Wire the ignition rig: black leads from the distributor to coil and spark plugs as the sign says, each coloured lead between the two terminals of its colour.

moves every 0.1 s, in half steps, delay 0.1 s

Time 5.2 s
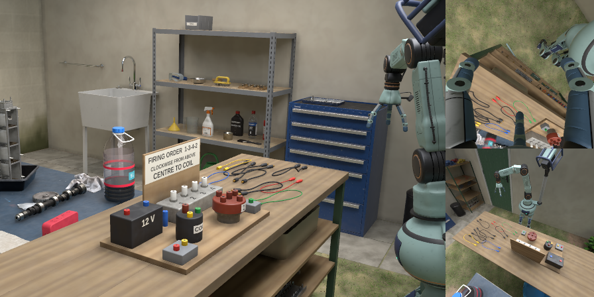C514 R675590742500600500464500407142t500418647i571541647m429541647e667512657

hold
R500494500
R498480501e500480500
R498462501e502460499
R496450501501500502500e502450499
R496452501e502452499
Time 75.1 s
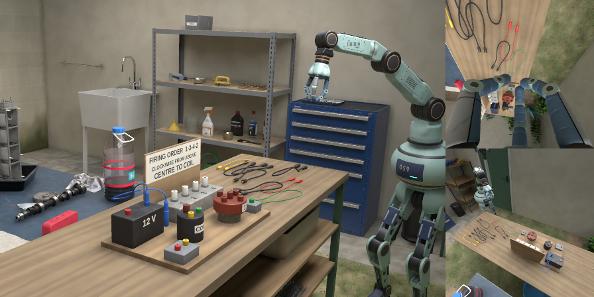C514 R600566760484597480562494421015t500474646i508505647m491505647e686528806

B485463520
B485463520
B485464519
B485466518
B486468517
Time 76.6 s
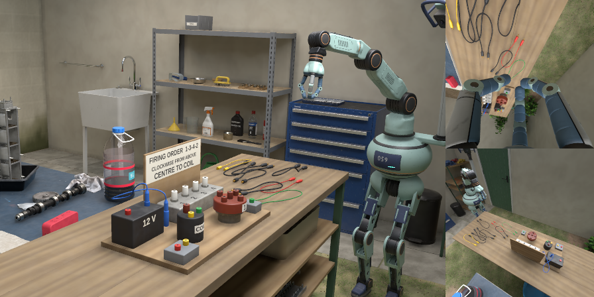C514 R599566780487597478573494432015t500474646i508505647m491505647e677528840

B501493502
B502490503
B502486504
B503483505
B503481506
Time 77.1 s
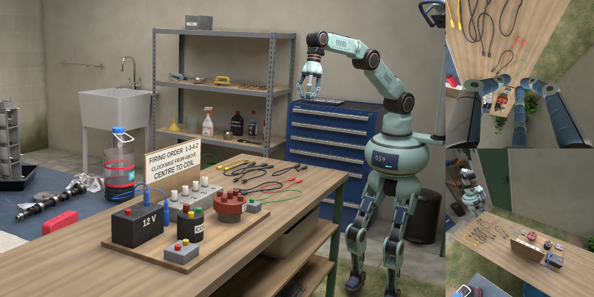C514 R596566781487597478574494433015t500474646i508505647m491505647e674528841

B504478507
B504476508
B504473508
B505471509
B506469509
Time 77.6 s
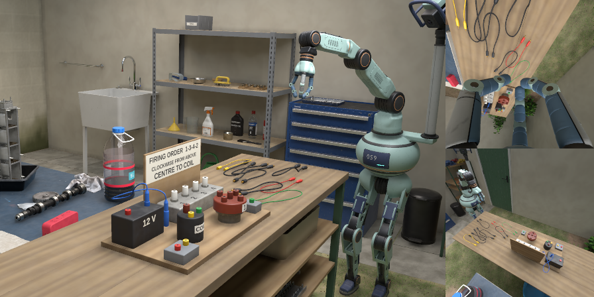C514 R588566784488597477576494435015t500474646i508505647m491505647e664528847

B506467510
B506465511
B506464511
B506464511
B506463511
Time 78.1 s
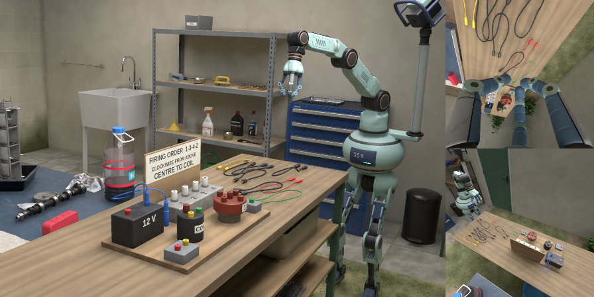C514 R576566788489597477578494438015t500474646i508505647m491505647e649528854

B507462511
B507461512
B507461512
B507461512
B506462512
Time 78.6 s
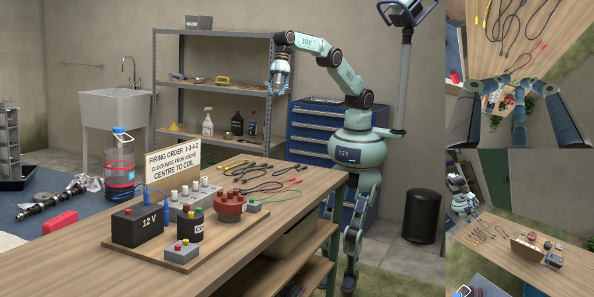C514 R562566792490597476581494441015t500474646i508505647m491505647e632528861

B506462512
B506464511
B506465510
B506466510
B506468510
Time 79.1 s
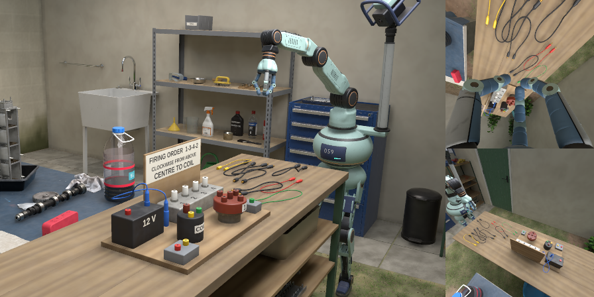C514 R548566795491597476583494445015t500474646i508505647m491505647e616528867

B506470509
B505472508
B504474508
B504476508
B504479507
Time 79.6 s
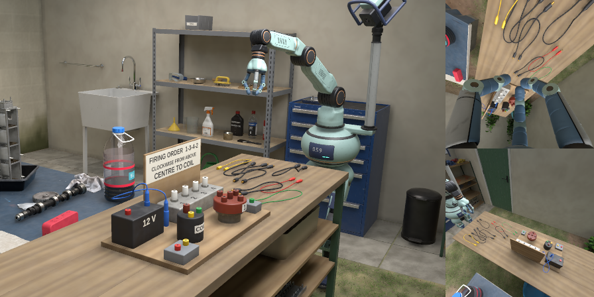C514 R537566798492597476585494448015t500474646i508505647m491505647e602528872

B503482505
B502485504
B502488504
B502491503
B501494502
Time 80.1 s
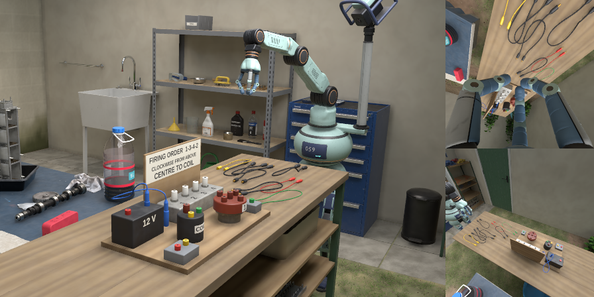C514 R531566799492597475586494450015t500474646i508505647m491505647e594528874

hold
hold
hold
hold
hold
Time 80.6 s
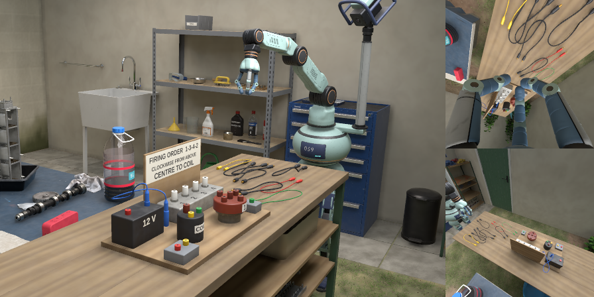C514 R530566799492597475586494450015t500474646i508505647m491505647e593528875

hold
hold
R494524507
R484550513
R476572520
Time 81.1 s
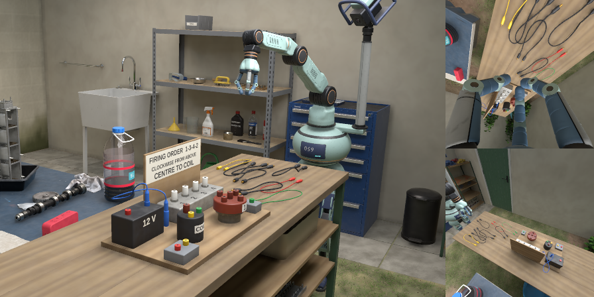C514 R530568799492597475586494450015t500474646i508505647m491505647e593527875

R469590525
R467596526
R469596525500502500500
R469596525
R469596525
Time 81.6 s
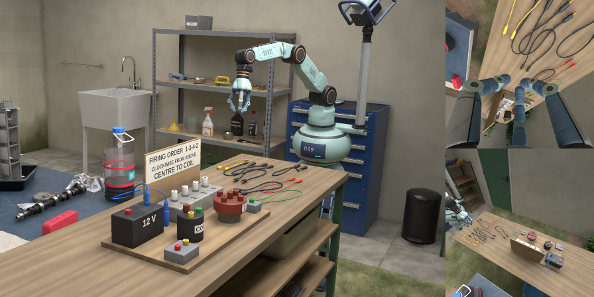C514 R522592806493597475586494450015t500474646i508505647m491505647e591527879

R467598526501502502500
R469598525
R469596525
R469596525
R472596522
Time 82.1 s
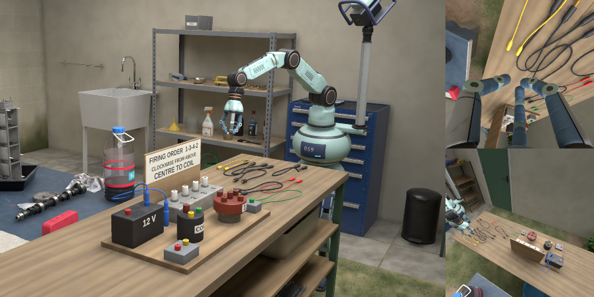C514 R513619812492597476586494449015t500474646i508505647m491505647e584534879

R473596519502502499500
R478588515
R482580509
R489560500
R494542496
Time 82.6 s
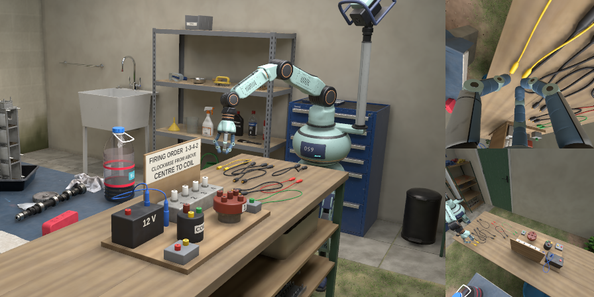C514 R506644817492597477585494448015t500474646i508505647m491505647e576548877

R499522496
hold
hold
hold
hold
hold
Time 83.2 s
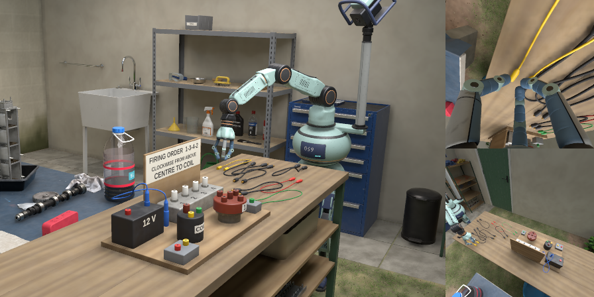C514 R505650816492597477585495448015t500474646i508505647m491505647e574552876

hold
R497510493
R497522486
R495532482501498502500
R495534482
R498530488
